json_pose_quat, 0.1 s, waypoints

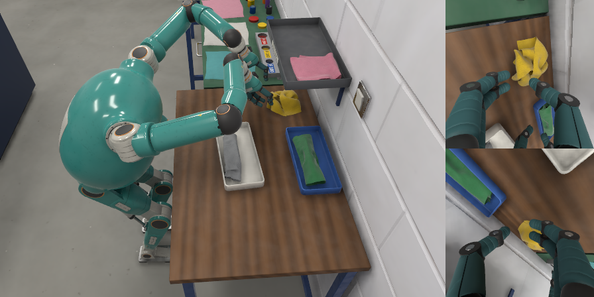R 579 51 125, 57 0 -82, -63 64 -44, 31, tips 0 -25 146, 12 24 147, -12 23 147. L 580 208 120, 53 -5 -85, 80 -30 52, 31, tips 0 24 146, 12 -24 147, -12 -24 147. Base. Camera 344 -1033 1045, 4 68 -74, 100 -6 -1
{"right": {"position": [0.579, 0.051, 0.125], "rotation": [0.271, -0.403, 0.865, -0.129], "gripper": 0.031, "thumb": [0.000, -0.025, 0.146], "index": [0.012, 0.024, 0.147], "middle": [-0.012, 0.023, 0.147]}, "left": {"position": [0.580, 0.208, 0.120], "rotation": [0.182, 0.777, 0.564, 0.210], "gripper": 0.031, "thumb": [0.000, 0.024, 0.146], "index": [0.012, -0.024, 0.147], "middle": [-0.012, -0.024, 0.147]}, "base": [0.000, 0.000, 0.000]}

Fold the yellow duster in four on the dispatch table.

{"right": {"position": [0.578, 0.050, 0.126], "thumb": [0.000, -0.024, 0.145]}, "left": {"position": [0.578, 0.218, 0.112], "rotation": [0.143, 0.861, 0.444, 0.201], "middle": [-0.012, -0.022, 0.147]}}
